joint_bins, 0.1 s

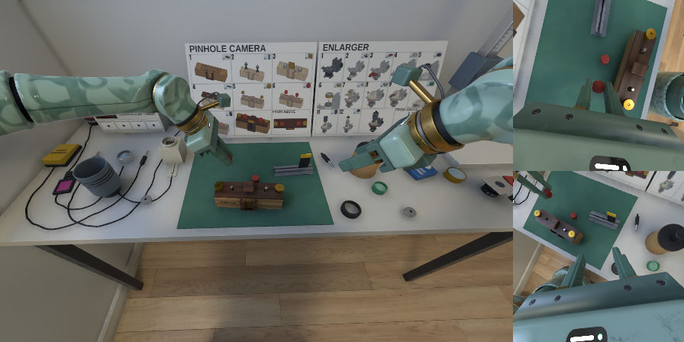R joints 108 65 -83 132 -120 79 6, 486 -180 195, 40 37 -84, 67 -74 0, 50. L joints 111 36 -108 90 -83 61 -55, 579 94 94, 5 -47 -88, -100 -10 0, 22. Torso joints 207. Base. Head 2 49. Camera 204 3 474, 65 2 -76, 4 -100 0

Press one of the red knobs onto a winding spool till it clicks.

128 128 128 128 128 128 128 115 132 126 127 139 121 122 149 0 128 128 128 128 128 128
